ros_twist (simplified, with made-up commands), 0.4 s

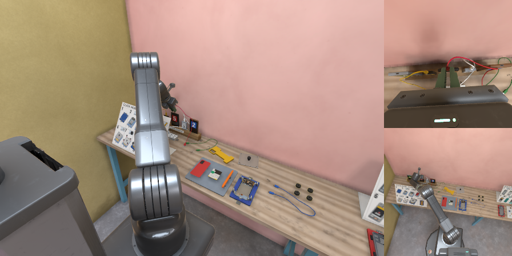R 715 451 170, 57 0 -82, 0 -100 0, 8. Base. Camera -160 -235 711, 72 45 -52, 54 -84 2

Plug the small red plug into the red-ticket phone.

twist: {linear: {x: 0.001, y: -0.001, z: -0.027}, angular: {x: -0.01, y: 0.02, z: 0.00}}
gripper: {position: 0.000}
cmd_vel: {linear: {x: 0.000, y: 0.000}, angular: {z: 0.000}}
